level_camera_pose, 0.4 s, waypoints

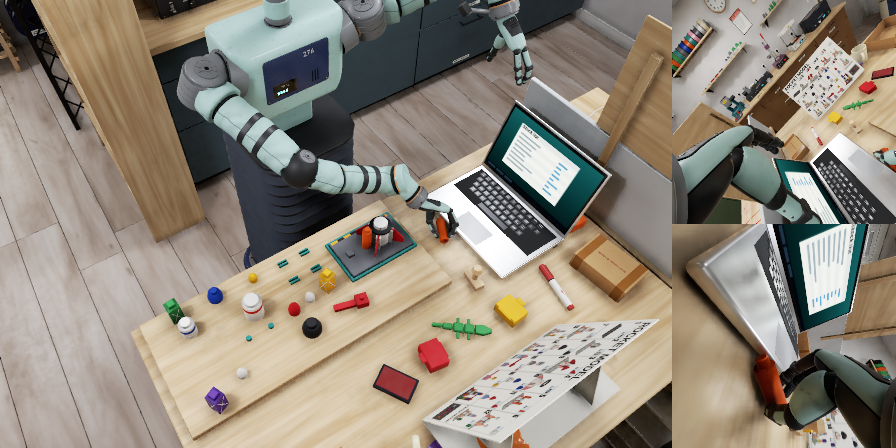R 266 1236 894, 20 83 -52, 98 -19 6, 18, tips 13 23 104, 18 54 106, 3 53 105. L 367 814 1045, 0 100 0, -56 0 83, 81, tips 13 10 103, 18 -89 104, 3 -90 105. Base. Camera 1254, -2 80 60, 100 2 0
R566809473520583448598481506018t500500500i500500500m500500500 L592704511500600500444500583081t500500500i500500500m500500500 B500500500

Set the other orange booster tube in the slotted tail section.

R564797471518585450598481502004t501513497i499490497m500497499
